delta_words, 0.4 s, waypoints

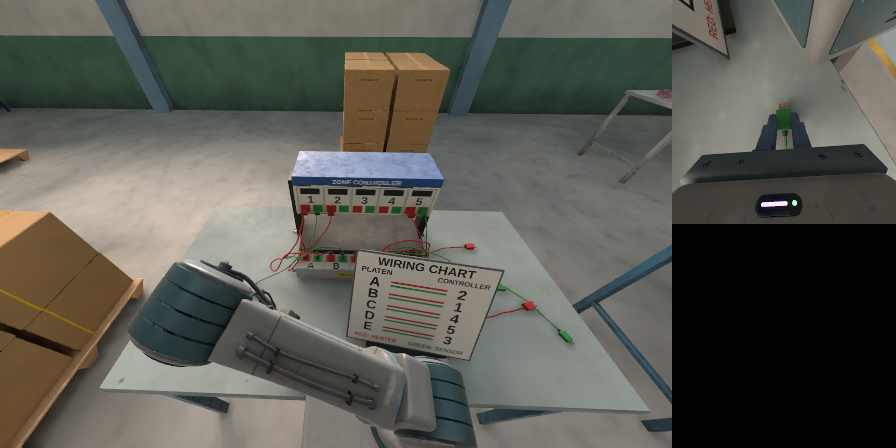R -104 745 220, 54 81 -22, -38 0 -93, 19. Base. Camera 766, 0 70 71, 100 0 0

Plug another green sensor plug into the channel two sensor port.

R right 2 up 43 away 3 ccw 1 close 19 B500500500
